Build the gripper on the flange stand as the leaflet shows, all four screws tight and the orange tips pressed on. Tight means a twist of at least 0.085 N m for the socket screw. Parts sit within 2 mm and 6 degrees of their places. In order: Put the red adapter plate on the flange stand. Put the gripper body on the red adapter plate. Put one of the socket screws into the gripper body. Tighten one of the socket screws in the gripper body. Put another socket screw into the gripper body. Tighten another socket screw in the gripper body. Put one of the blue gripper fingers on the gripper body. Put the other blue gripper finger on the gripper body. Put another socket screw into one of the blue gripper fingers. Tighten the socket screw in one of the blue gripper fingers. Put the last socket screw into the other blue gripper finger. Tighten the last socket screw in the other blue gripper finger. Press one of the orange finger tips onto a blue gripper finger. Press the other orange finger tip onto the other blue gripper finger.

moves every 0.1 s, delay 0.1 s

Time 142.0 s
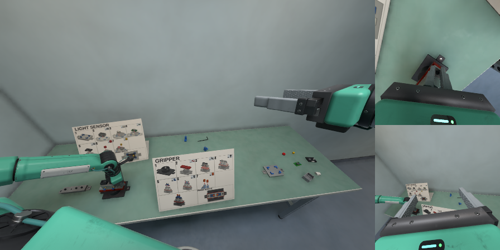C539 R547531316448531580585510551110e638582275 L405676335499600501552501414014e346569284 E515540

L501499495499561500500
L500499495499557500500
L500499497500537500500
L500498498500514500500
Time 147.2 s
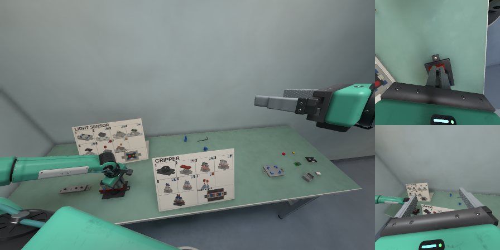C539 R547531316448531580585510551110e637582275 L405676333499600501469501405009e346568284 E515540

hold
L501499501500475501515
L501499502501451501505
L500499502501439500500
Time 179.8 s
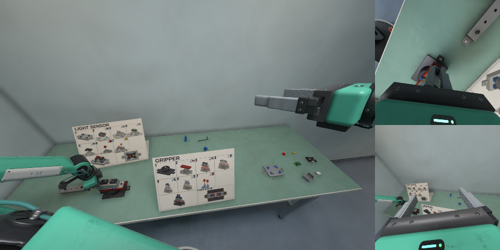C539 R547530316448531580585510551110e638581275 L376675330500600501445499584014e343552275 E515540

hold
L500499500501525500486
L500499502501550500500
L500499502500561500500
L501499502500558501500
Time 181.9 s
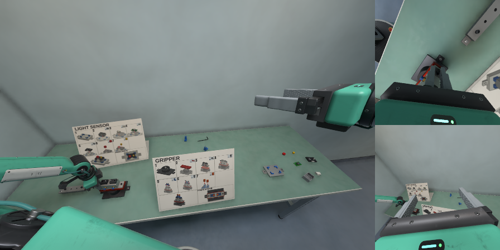C539 R547530316448531580585510551110e638582275 L376675330500600501446499584013e343553274 E515540

L500499502500547500500
L500499502501559500500
L501499502501557500500
L501499501500537501500
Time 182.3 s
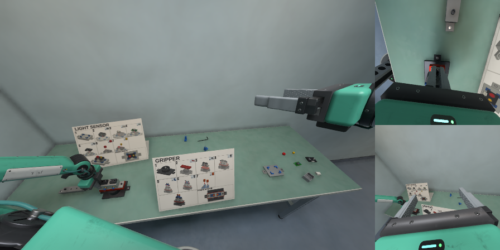C539 R547530316448531580585510551110e638582275 L376675331501600501510498600008e343553275 E515540

hold
L501499499501502500500
hold
hold
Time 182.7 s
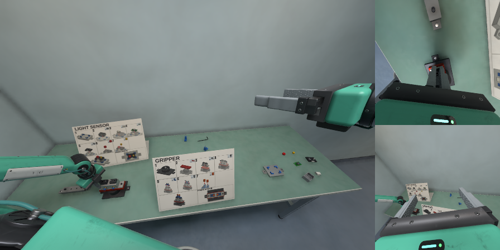C539 R547530316448531580585510551110e638582275 L376675331500600502531498595008e343553275 E515540

L501499498500475500515
L501499496500451500505
L500499495500440499500
L501498495500443499500
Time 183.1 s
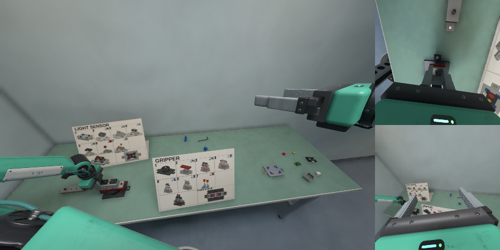C539 R547530316448531580585510551110e638582275 L376675330500600501487499599023e343553275 E515540

L501499496500463500500
L501499498500486500500
hold
hold
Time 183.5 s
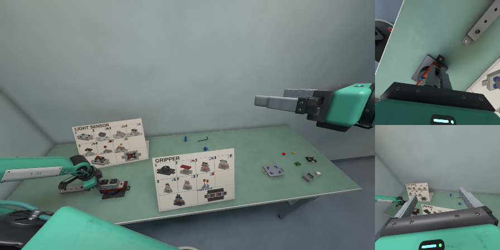C539 R547530316448531580585510551110e638582275 L376675329500600501446499584013e343552274 E515540

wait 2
L501499500500525501487
L500499502500549501500
L501499502500560500500
L501499502501558500500
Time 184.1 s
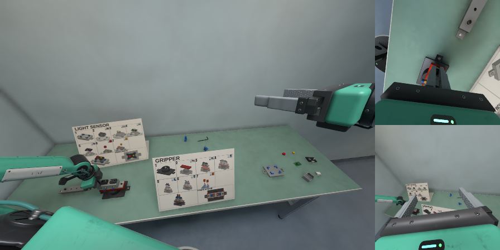C539 R547530316448531580585510551110e638582275 L376675330500600501477499597008e343553275 E515540

L502499501501537500500
L501499500500514500500
hold
hold
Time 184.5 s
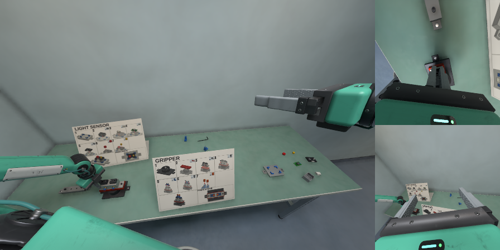C539 R547530316448531580585510551110e638582275 L376675331500600501531499595008e343553275 E515540

L501499497501475500515
L501498496500451500505
L502499495500440500500
L502499496500442500500
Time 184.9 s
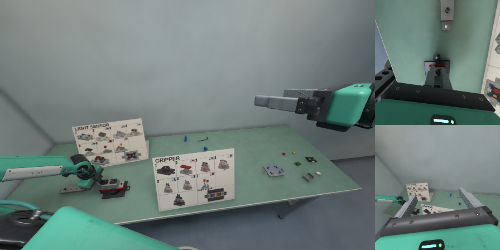C539 R547530316448531580585510551110e638582275 L376675330500600502498499600013e343553275 E515540

L501499496500463500500
L501498498500486500500
L501499499
hold
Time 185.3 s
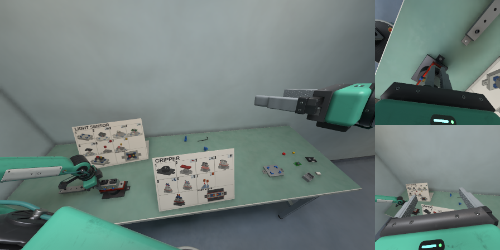C539 R547530316448531580585510551110e638582275 L376675329500600501446499584013e343552275 E515540

L501499499500504500486
L500499500500524500500
L500499501500547500500
L501499502500559500500e499505499
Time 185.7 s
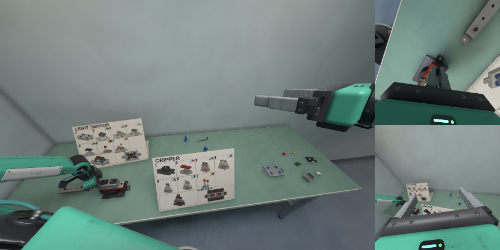C539 R547530316448531580585510551110e638582275 L376675330500600501458499591009e343552275 E515540

L501499503500558500500
L502498502501537500500
L501498500501514500500
hold
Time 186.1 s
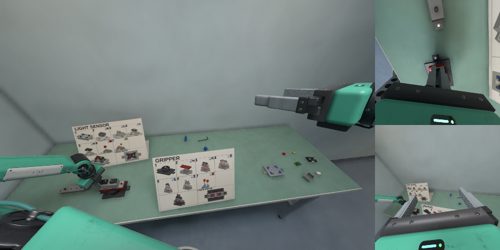C539 R547530316448531580585510551110e638581275 L376675331500600501529499596009e343553275 E515540

hold
L501498497500475500514
L501498496500450500505
L502498495500439500500
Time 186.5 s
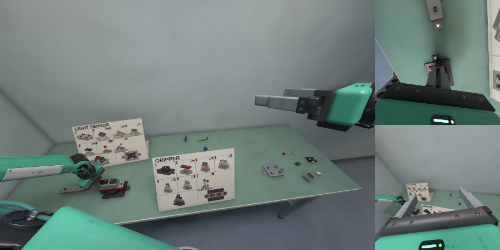C539 R547530316448531580585510551110e638581275 L376675331500600501519499598009e343553274 E515540

L502498495500443500500
L502499496500463499500
L501499498
L501499499500498500500
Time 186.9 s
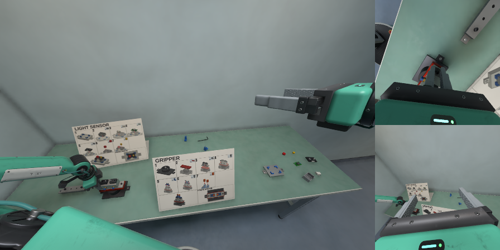C539 R547530316448531580585510551110e638581275 L376675329500600501447499585014e343552274 E515540

hold
hold
hold
L500499501500525500486
